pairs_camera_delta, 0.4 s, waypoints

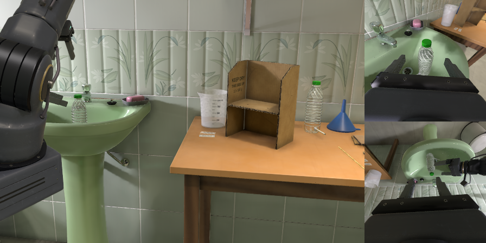R -394 -217 1300, 6 68 73, -100 -1 9, 55. L -467 -82 1534, 83 27 48, 42 25 -87, 104. Camera 1191, 1 -96 -28

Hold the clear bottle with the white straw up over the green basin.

R: position x=+0 y=+0 z=+0 | L: position x=+67 y=+61 z=+44 rotation rx=-1.8 ry=+2.1 rz=-0.1 grip=-3
